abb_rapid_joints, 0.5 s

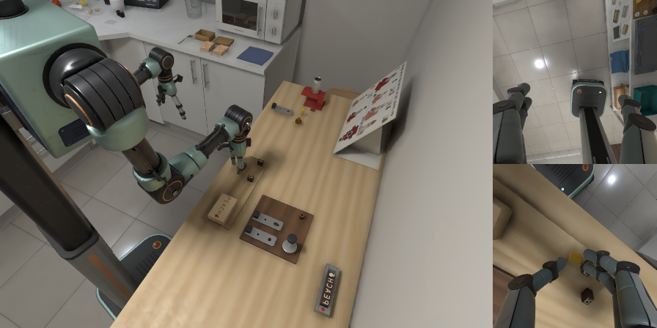R joints 5 -2 95 -2 -100 -55, 444 -224 952, 0 0 -100, 58 81 0, 25, tips 0 -21 145, 12 20 146, -12 20 146. L joints 11 -9 93 -9 -104 89, 474 186 989, 0 0 -100, 0 -100 0, 126, tips 0 75 145, 12 -74 147, -12 -74 147. Torso joints 932. Base. Camera -91 -688 1789, 51 40 -76, 65 -76 3
T_ROB_R: MoveAbsJ [4.7,-2.4,94.8,-2.4,-99.5,-54.6], vmax, fine, tool0;
T_ROB_R: g_MoveTo 24.5;
T_ROB_R: Set_thumb [0.0,-21.3,145.2];
T_ROB_R: Set_index [11.5,20.4,146.4];
T_ROB_R: Set_middle [-11.5,20.1,146.4];
T_ROB_L: MoveAbsJ [10.8,-9.0,93.4,-9.1,-104.1,89.4], vmax, fine, tool0;
T_ROB_L: g_MoveTo 126.1;
T_ROB_L: Set_thumb [0.0,75.1,145.4];
T_ROB_L: Set_index [11.5,-74.1,146.5];
T_ROB_L: Set_middle [-11.5,-74.1,146.5];
Set_torso [931.6];
Set_base [0.0,0.0,0.0];

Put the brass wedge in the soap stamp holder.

T_ROB_R: MoveAbsJ [4.5,-2.2,91.6,-2.1,-96.1,-53.8], vmax, fine, tool0;
T_ROB_R: g_MoveTo 13.9;
T_ROB_R: Set_thumb [0.0,-15.6,145.2];
T_ROB_R: Set_index [11.5,14.4,146.4];
T_ROB_R: Set_middle [-11.5,13.7,146.5];
Set_base [0.0,-0.1,0.0];
